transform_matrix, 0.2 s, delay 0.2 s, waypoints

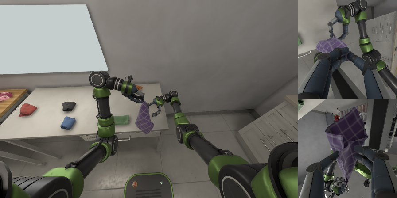R 532 -38 968, -79 60 -8, -60 -80 -6, 34, tips 0 -26 146, 12 24 146, -12 25 146. L 497 19 1157, 6 -56 -83, -30 -80 52, 0, tips 0 4 146, 12 -4 146, -12 -5 148. Base. Head -3 49. Camera 113 -4 1600, 66 -3 -75, -5 -100 0
right matrix: 0.103 -0.600 -0.794 0.532 -0.004 -0.798 0.602 -0.038 -0.995 -0.059 -0.085 0.968; gripper: 0.034; thumb: 0.000 -0.026 0.146; index: 0.012 0.024 0.146; middle: -0.012 0.025 0.146
left matrix: 0.953 -0.299 0.057 0.497 -0.216 -0.798 -0.562 0.019 0.214 0.523 -0.825 1.157; gripper: 0.000; thumb: 0.000 0.004 0.146; index: 0.012 -0.004 0.146; middle: -0.012 -0.005 0.148
base: 0.000 0.000 0.000
head: -0.049 0.849

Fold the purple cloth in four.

right matrix: 0.112 -0.600 -0.793 0.533 -0.004 -0.798 0.603 -0.037 -0.994 -0.064 -0.092 0.968; gripper: 0.031; thumb: 0.000 -0.023 0.146; index: 0.012 0.023 0.147; middle: -0.012 0.023 0.147
left matrix: 0.953 -0.299 0.057 0.497 -0.217 -0.798 -0.562 0.018 0.213 0.523 -0.825 1.157; thumb: 0.000 -0.011 0.138; index: 0.012 0.005 0.141; middle: -0.012 0.009 0.141
head: -0.051 0.851
